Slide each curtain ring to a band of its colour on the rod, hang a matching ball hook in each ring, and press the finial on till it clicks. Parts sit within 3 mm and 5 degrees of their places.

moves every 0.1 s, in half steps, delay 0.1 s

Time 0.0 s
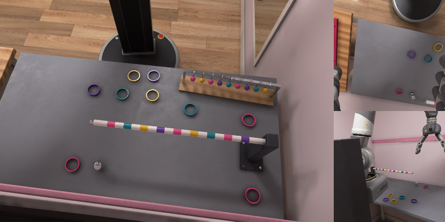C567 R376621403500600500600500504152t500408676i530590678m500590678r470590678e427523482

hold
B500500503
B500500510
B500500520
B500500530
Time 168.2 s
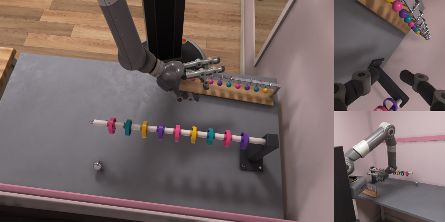C567 R530706357581556482558432545034t500470676i530624657m500528678r470625657e452582414

R589500516489464536500
R584498517490464534500
R579496518493464534500e622462497
R570496518497466533500e616468503
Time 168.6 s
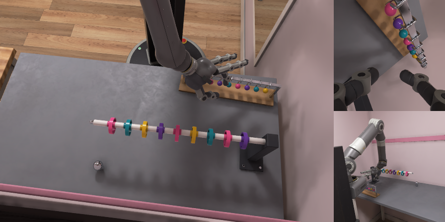C567 R551706361563577499556455569034t500470676i530624657m500528678r470625657e483569410

R562496516499468531500
R557496517497466530500
R556494519499464531500
R556494521500464533500
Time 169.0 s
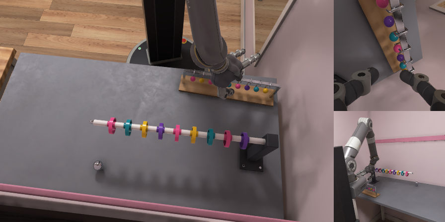C567 R564706365543590511545468583034t500470676i530624657m500528678r470625657e508565412

R558494520500464533500
R558496520500464533500
R555496520499466531500
R546498518500472527500
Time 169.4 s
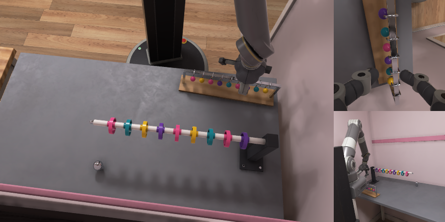C567 R575705369519596519529476593034t500470676i530624657m500528678r470625657e526566416

R533500514501478520500
R519500509501486511500e542512514
R507500504500494506500
hold
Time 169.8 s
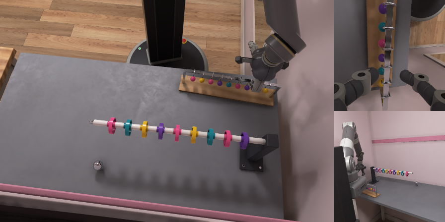C567 R581704372504598520518479596034t500470676i530624657m500528678r470625657e540569420

hold
hold
R500516500e510508498
R500534500e524518497
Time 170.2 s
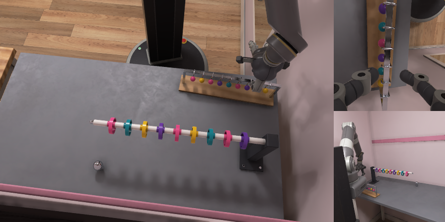C567 R581705372504598520518479596034t500470676i530624657m500528678r470625657e540569419

R500542500e530522497
R500536500e527520500
R497520500e516512501
Re504504501
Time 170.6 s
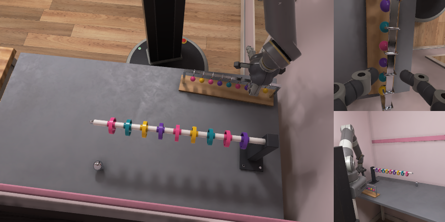C567 R581713372503598521518479596034t500470676i530624657m500528678r470625657e546574419

hold
hold
Rt500504500m500497500
R501500499t500505500m500496500
Rt500505500m500496500e509502505
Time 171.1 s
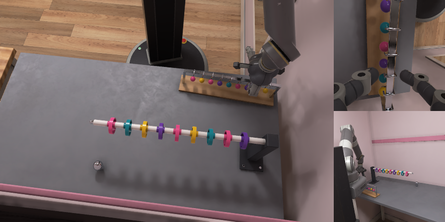C567 R581713372504598520518479596033t500471676i530624657m500527678r470625657e546574419

Rt500505500m500496500
R501500501t500505500m500496500
Rt500505500m500496500
Rt500505500m500496500
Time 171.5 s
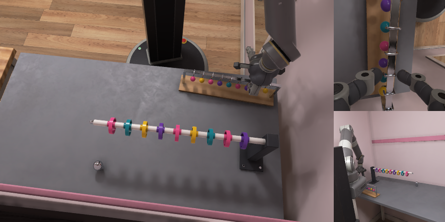C567 R581713372504598520518479596022t500477676i530624657m500522678r470625657e548575420

Rt500502499i500500501m500497499
Rt500504498i500496504m500492497r500497503
Rt500507497i500493506m500488496r500492506
R500496500501500499500i500493506m500489496r500491507
